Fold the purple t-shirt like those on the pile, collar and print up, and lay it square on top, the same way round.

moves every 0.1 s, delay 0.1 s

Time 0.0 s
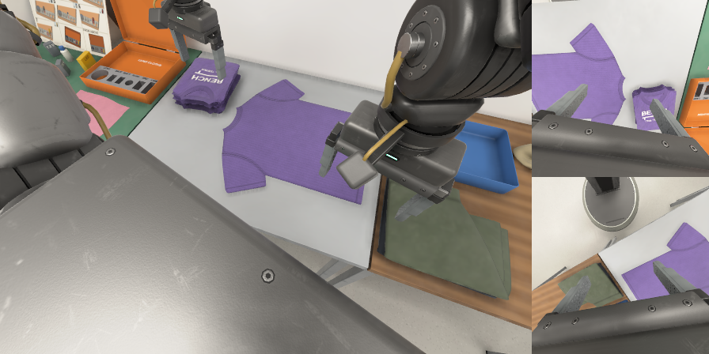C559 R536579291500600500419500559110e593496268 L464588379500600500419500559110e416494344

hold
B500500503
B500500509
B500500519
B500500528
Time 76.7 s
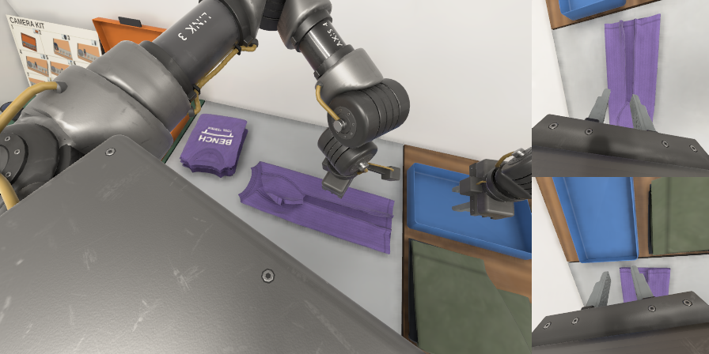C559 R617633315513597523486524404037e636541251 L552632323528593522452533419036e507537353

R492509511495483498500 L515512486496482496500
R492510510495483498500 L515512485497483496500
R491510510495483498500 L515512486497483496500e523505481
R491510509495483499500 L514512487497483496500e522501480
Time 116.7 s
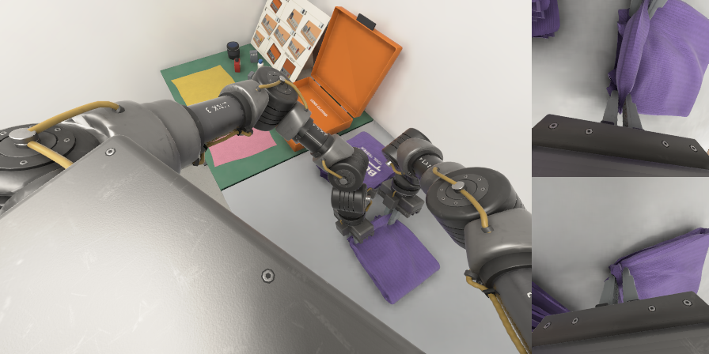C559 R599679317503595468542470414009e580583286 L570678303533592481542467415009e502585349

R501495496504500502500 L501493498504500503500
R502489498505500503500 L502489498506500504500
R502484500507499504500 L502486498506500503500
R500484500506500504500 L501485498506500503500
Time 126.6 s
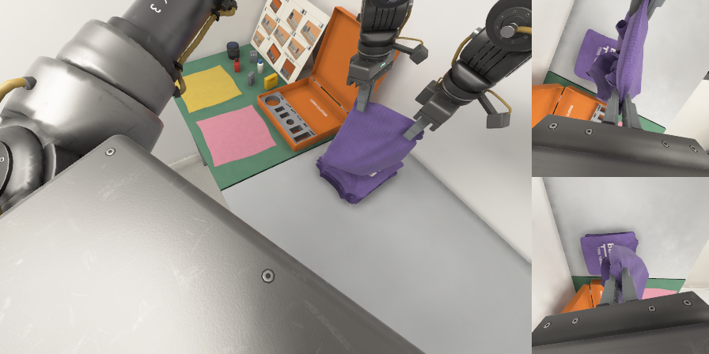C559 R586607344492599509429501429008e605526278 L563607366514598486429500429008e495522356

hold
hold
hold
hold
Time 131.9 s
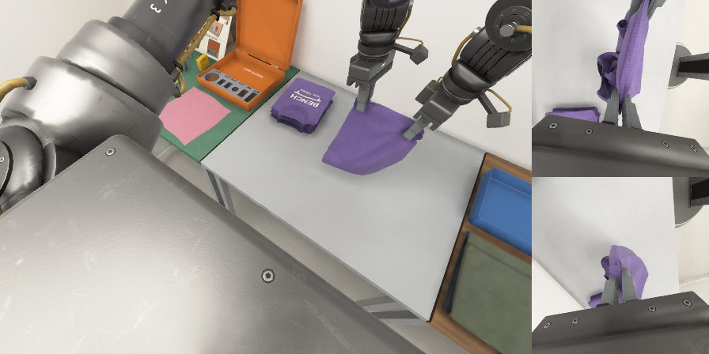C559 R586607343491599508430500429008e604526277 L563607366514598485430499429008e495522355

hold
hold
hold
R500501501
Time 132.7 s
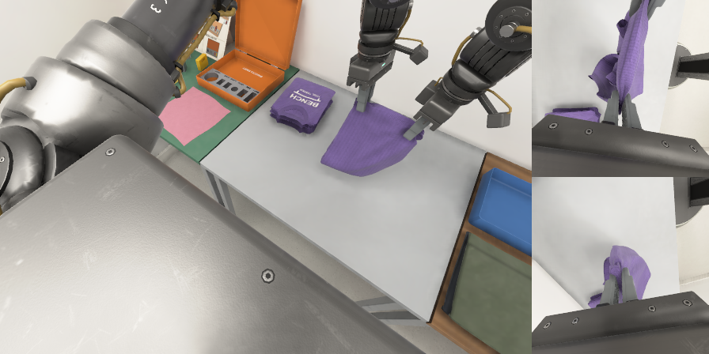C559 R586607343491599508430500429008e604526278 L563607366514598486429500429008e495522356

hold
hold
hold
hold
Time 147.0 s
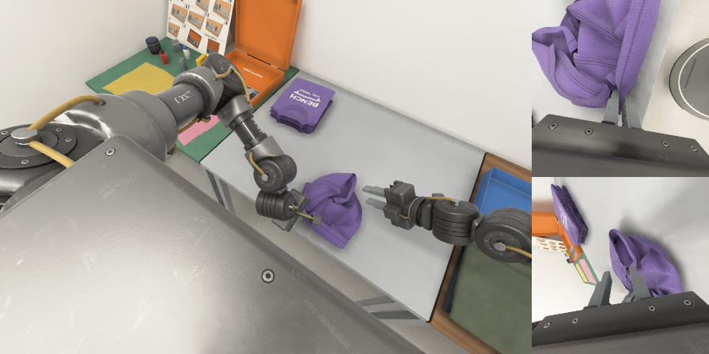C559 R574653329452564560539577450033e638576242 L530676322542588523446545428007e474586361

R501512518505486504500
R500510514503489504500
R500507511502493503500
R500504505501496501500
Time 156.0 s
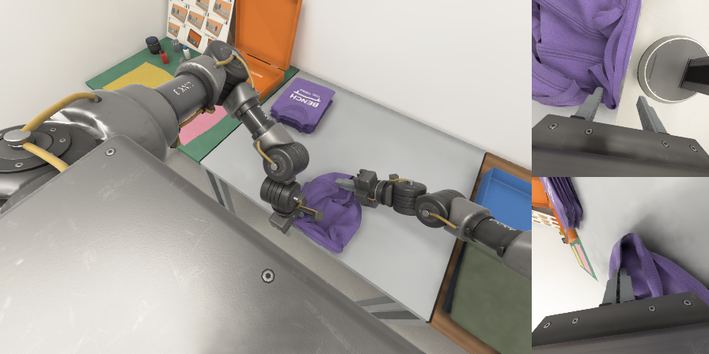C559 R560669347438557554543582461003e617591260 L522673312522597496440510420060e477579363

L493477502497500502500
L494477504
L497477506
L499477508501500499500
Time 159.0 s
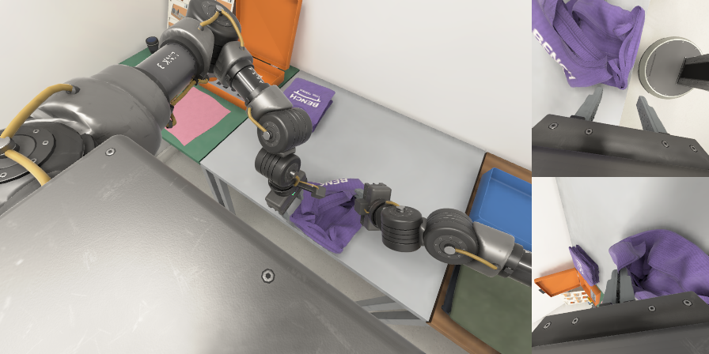C559 R569654329502570572497572430003e627591249 L521655319524597499441514421060e474563368

R497500482496517500500
R497500485497514500500e469543498
R495499489498511500500e459556490
R496500491498509500500e444569479
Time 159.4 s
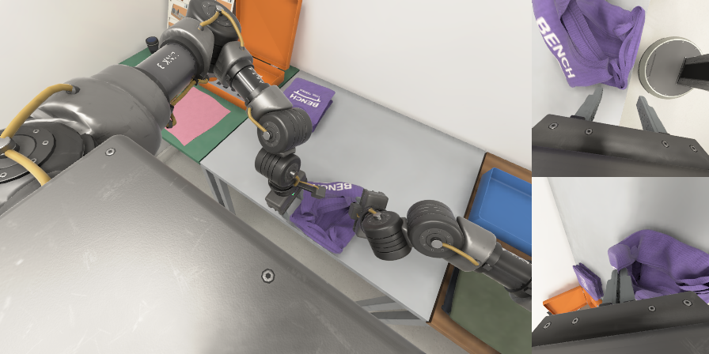C559 R568654322516573567481569430003e616607248 L521655319524597499441514421060e474563367

R496500492499508500500e432573470
R499502491499508500500e429565463
R502504491498507499500e448542471
R502504493e475518485
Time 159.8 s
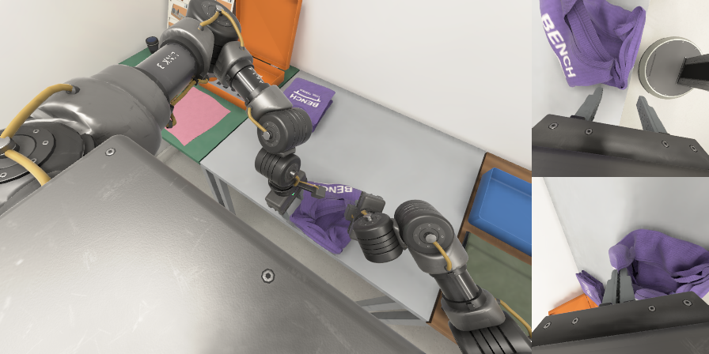C559 R567654319523574563473567431003e591631235 L521655319524597499441514421060e474563368

R501501497
hold
hold
hold
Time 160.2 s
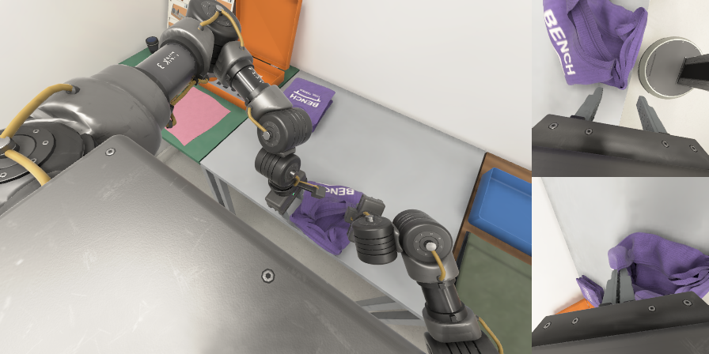C559 R567654318525574562473567431003e589632234 L521655319524597499441514421060e474563367

hold
hold
hold
hold
hold
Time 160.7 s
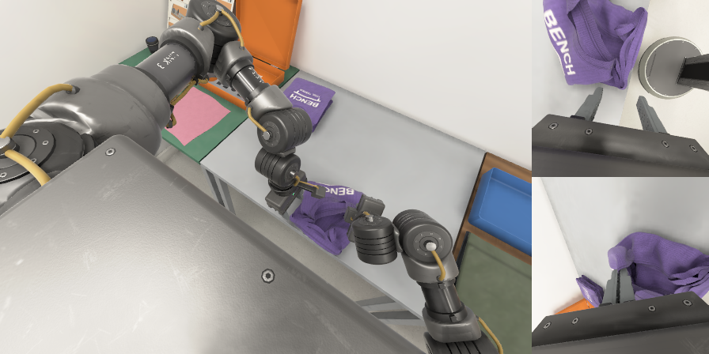C559 R567654318525574562473567431003e589632234 L521655319524597499441514421060e474563368

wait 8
Re506498499
Re514496495
Re519495492
Re520495491
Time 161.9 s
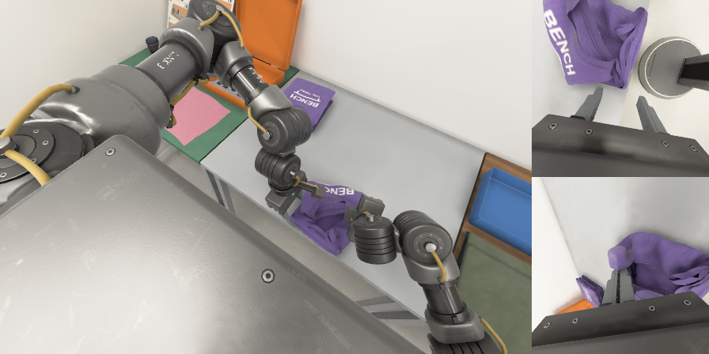C559 R567654318525574562473567431003e593631232 L521655319524597499441514421060e474563367

R500499500e519494492
Re518494492
Re516494493
Re515494494
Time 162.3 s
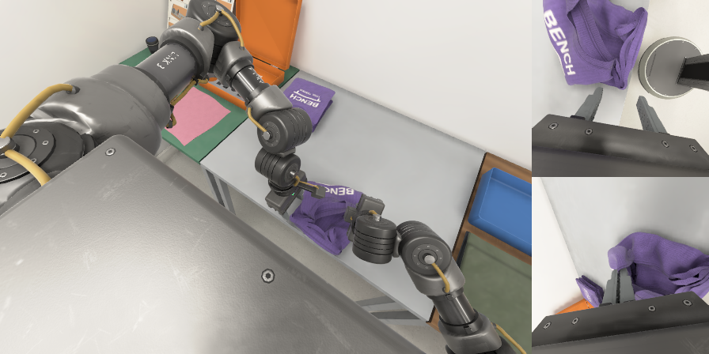C559 R567654318525574562473567431003e600629229 L521655319524597499441514421060e474563368

Re514494496
Re513494497
Re512493499
hold
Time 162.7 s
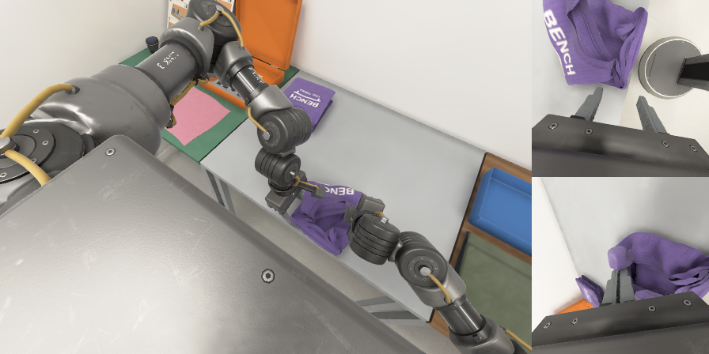C559 R567654318525574562473567431003e605627228 L521655319524597499441514421060e474563368

Re510493501
hold
Re509493504
Re508492507
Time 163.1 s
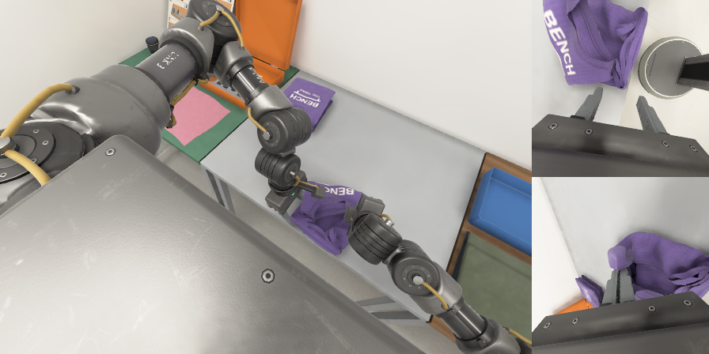C559 R567654318524574562473567431003e608625229 L521655319524597499441514421060e474563368

Re506493508
Re504493509
Re502493511
Re501493512
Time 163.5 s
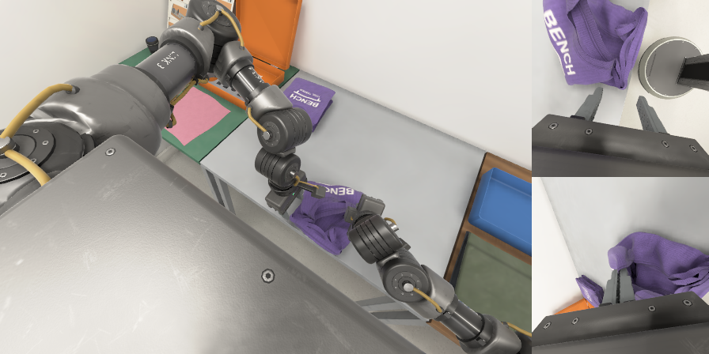C559 R567654318524574562473567431003e609622232 L521655319524597499441514421060e474563368

R498497502500500502500 L498499501500500499500
R499493506499500503500 L495497504499500497500
R500488509498499506500 L491494507498501495500
R502484512497499507500e447534486 L488491511498501493500
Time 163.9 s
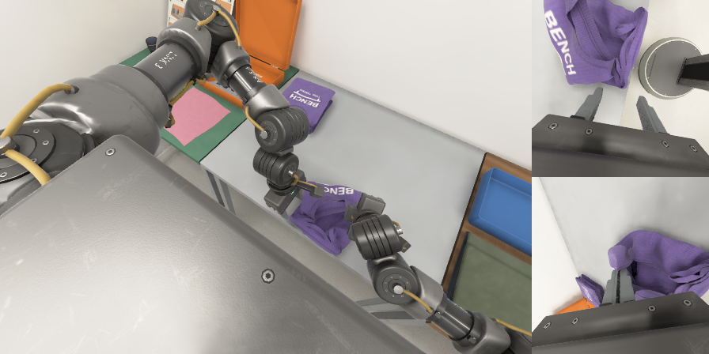C559 R566653319522576562471565430003e600629229 L519655320526596498441515421060e466564369

R503483513497500508500e443527496 L486490513498501492500
R504482516497500509500e448515510 L487490514498501491500
R504484516497501509500e455507517 L488490514498502491500
R504483516497501509500e463501523 L490489514498502492500
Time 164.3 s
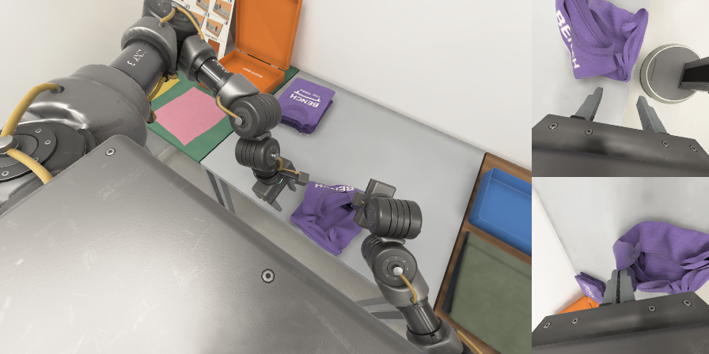C559 R568646325511581558465558427003e578637230 L515651325537593495441519421060e445564370

R504482516497502509500e472496526 L490489515498502492500
R502483515497502510500e477492528 L493489516498502492500
R502484515497502510500e484489528 L494489517498501493500
R501485515498503509500e492488527 L495490517498501494500
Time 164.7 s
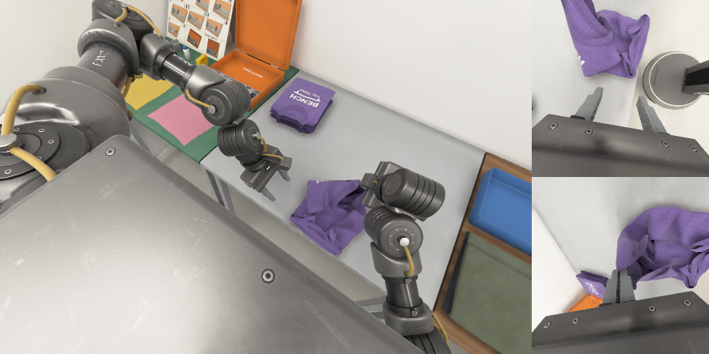C559 R569639331501584554456549425003e568635241 L511646331547588492441524422060e426563366

R502488513498503507500e498489523 L497491515498501494500
R502491510498502505500e501490517 L499493511499501495500
R501494506499501504500e500493511 L499496507
R500496502500501502500
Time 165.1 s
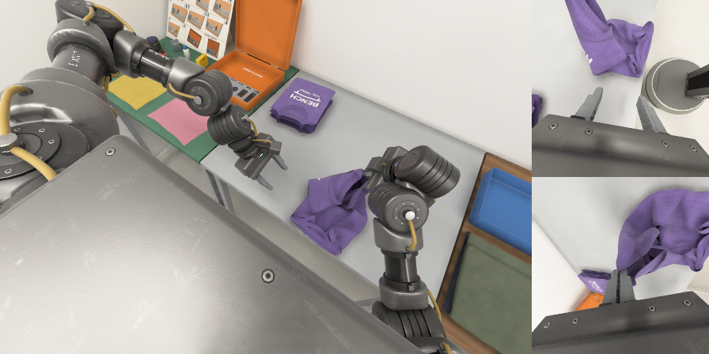C559 R570635336495585552449543425003e567631248 L510643336553584489442526423060e418562364

hold
hold
R500500500
hold
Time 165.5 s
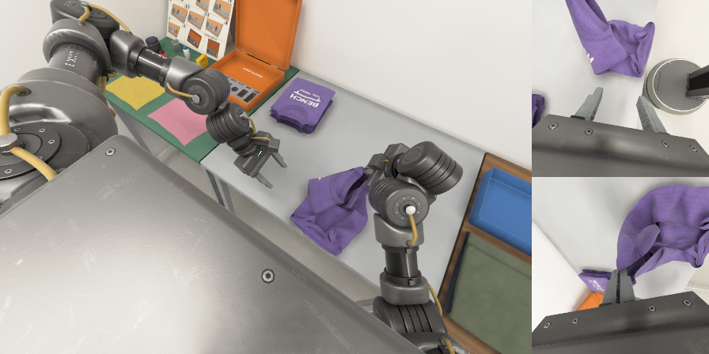C559 R570634336494585552448542426003e568631248 L509643337553584489442526423060e417562364

hold
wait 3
R500499500
R501494501501500499500
R502487503503501498500
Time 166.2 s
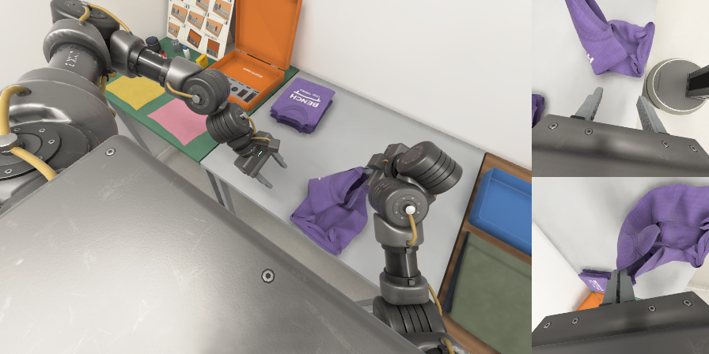C559 R570634336494585552448542426003e568631249 L509643337553584489442526423060e418562364

R504480504504502498500
R505475505505502497500
R505473506505501497500
R505473506505501496500
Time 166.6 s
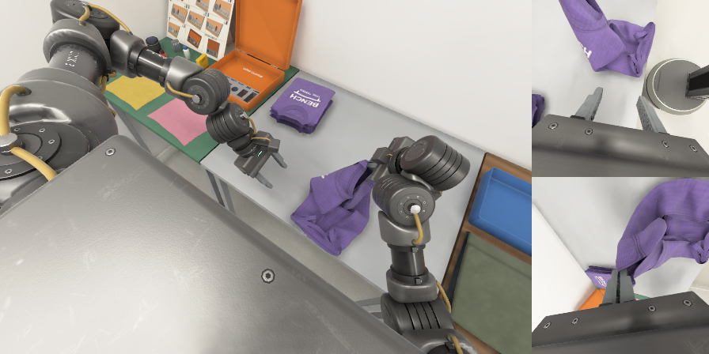C559 R571626338499582557449549429003e574628251 L509643337553584489442526423060e418562364

R504472506505502496500
R504472506506502496500
R505473506506502497500
R504473506505502497500
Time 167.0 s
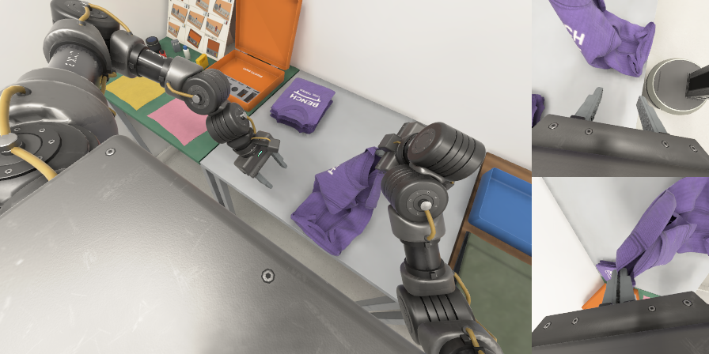C559 R573615340504578563450556434003e580624255 L509643337553584489442526423060e418562364

R504475505505502497500e517486510
R504478505505501497500
R504483503504501497500
R502487502
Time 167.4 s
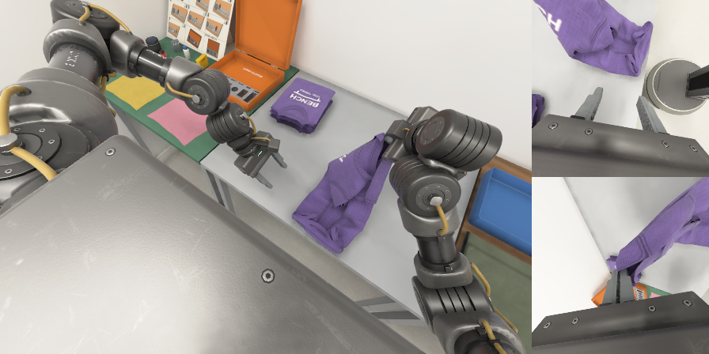C559 R574606343509573568451562439003e586619258 L509643337553584489442526423060e418562364

R501493501501500499500
R500497501
hold
hold
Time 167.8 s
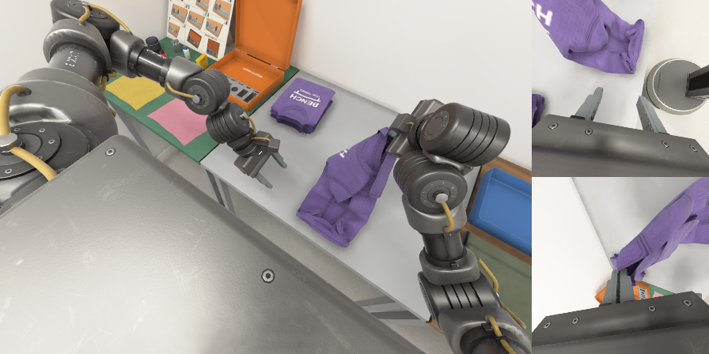C559 R575603343510572569452564440003e586618259 L509643337553584489442526423060e418562364

hold
hold
hold
hold
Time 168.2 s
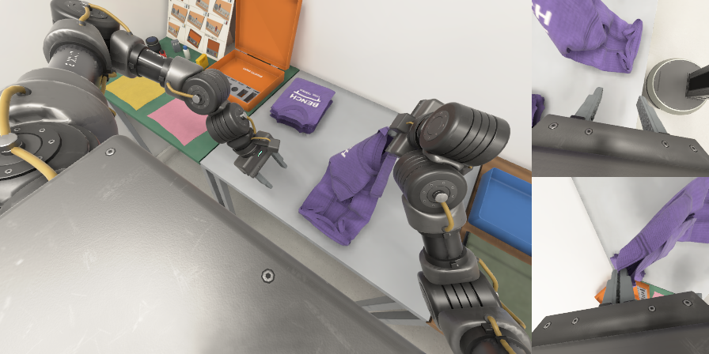C559 R575603343510572569452564440003e586618259 L509643337553584489442526423060e418562364

hold
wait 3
L502500499498496501484
L503500498496492502500
L506501496495488503500
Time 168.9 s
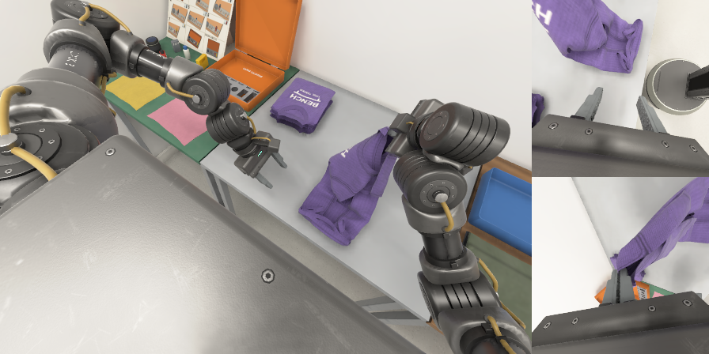C559 R575603343510572569452564440003e586618259 L510643337552584489445524420051e419562364

L507501496494485503500
L508501495494484503500e517499506
L508502495493483503500e518499506
L509502495493483502500e519500505
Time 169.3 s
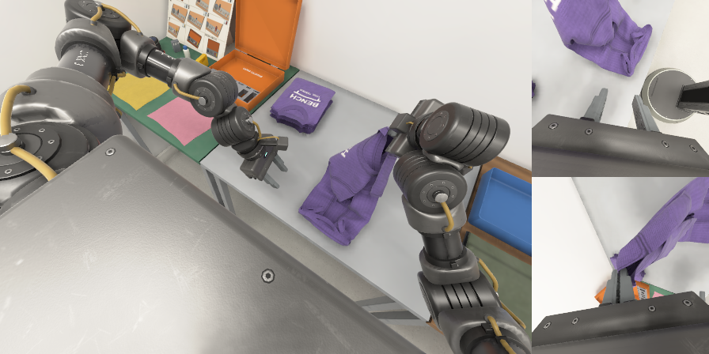C559 R575603343510572569452564440003e586618259 L513644335551586493461515409044e425562366

L510502496493483502500
L511501496494484501500
L512502495494484500500
L513502494494483500500
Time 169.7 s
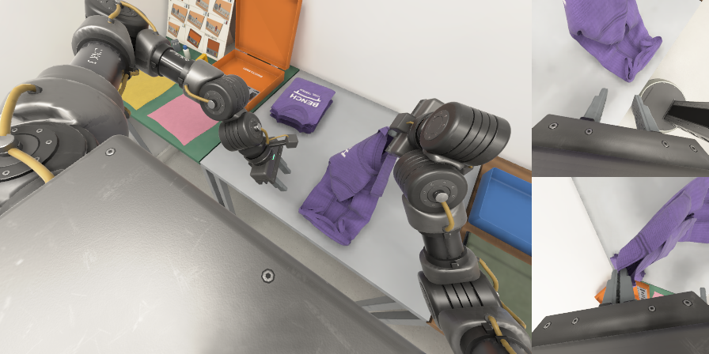C559 R575603343510572569452564440003e586618259 L517644333550586497483506402044e432563368

L514502494494483500500
L515501495495483499500
L516502495496482498500
L517502495496482498500
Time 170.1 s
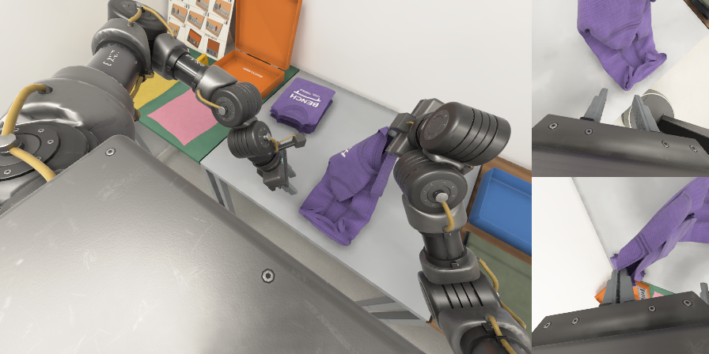C559 R575603343510572569452564440003e586618259 L522645331551586502508498400044e442565369

L518502494497482498500
L520502494498482498500
L521502494499482498500
L523503494500482498500
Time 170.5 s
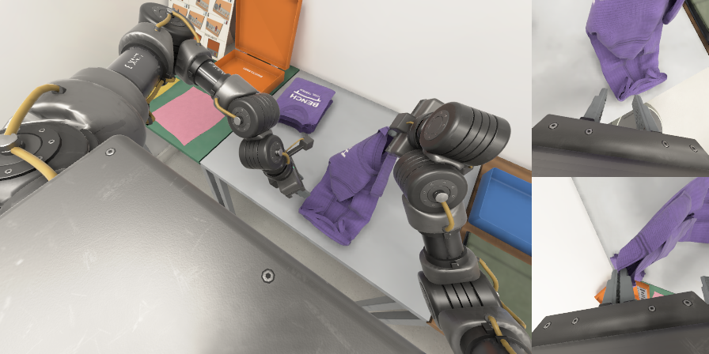C559 R575603343510572569452564440003e587618259 L530646329552584512532493405044e459566369

L525503494502482497500e576489489
L527503494504483496500e587486479
L529502495505483495500e594485468
L530502496507484494500e601485451
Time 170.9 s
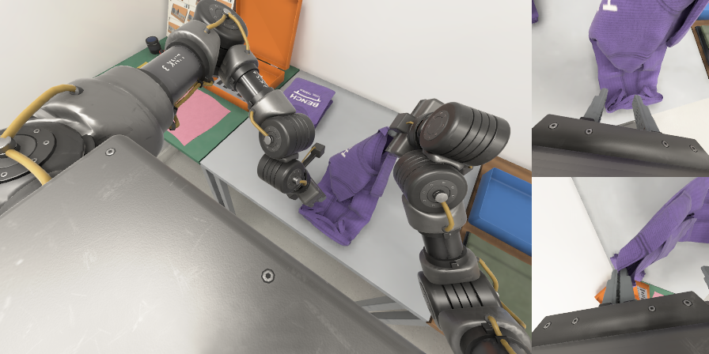C559 R575603343510572569452564440003e586618259 L540648327552581527553494415044e491562362

L531502497508485494500e602480434
L531502498509487494500e590483426
Re502499499 L529501499510488495500e573486425
L523500499509490497500e552490436
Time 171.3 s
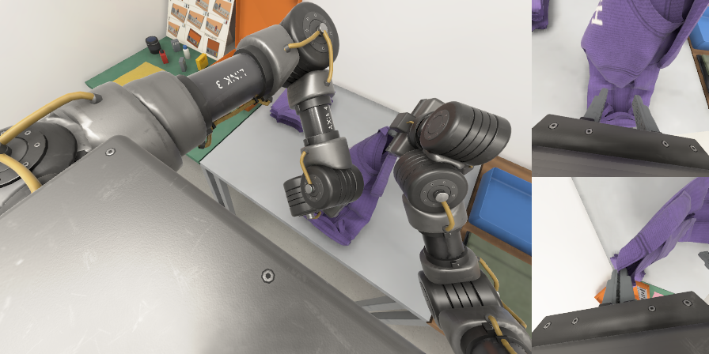C559 R575602343510572569452564440003e587617260 L552647325552573544567497426044e525555337

L516499500507493498500e533492451
L507501500504496499500e517498473
Le507498488
hold
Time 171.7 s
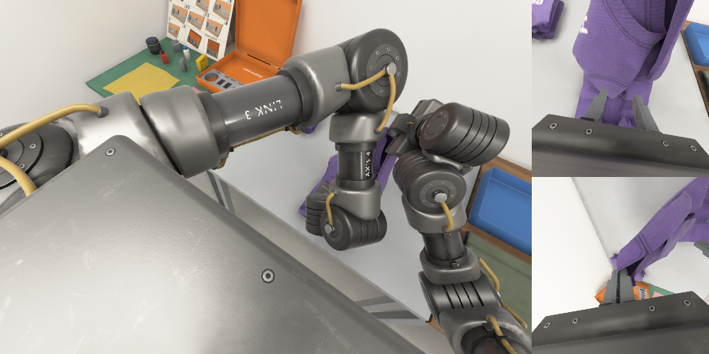C559 R575603343510572569452564440003e587618259 L558648325550567554573500432044e534554323

hold
hold
hold
L500500500
hold
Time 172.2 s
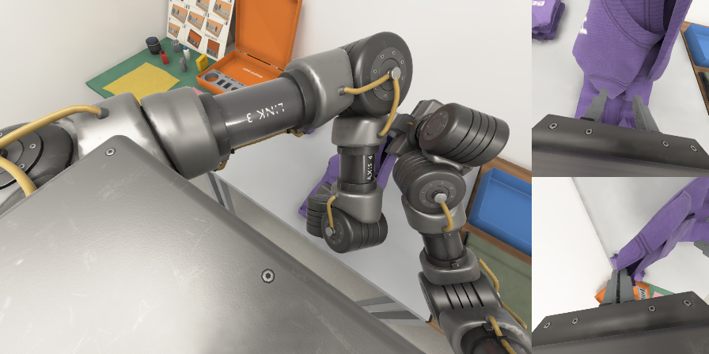C559 R575603343510572569452564440003e587618259 L558649325550567554573501432044e534554323

hold
L503504503
L507509507
L510514511e487512521
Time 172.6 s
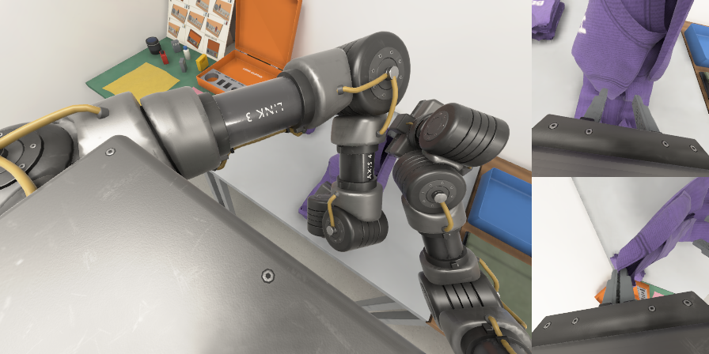C559 R575603343510572569452564440003e587618259 L560650327550567555573501432044e533555325

L512517513e481518529
L512517514e478520530
L511514513e479518525
L509511510e484513518
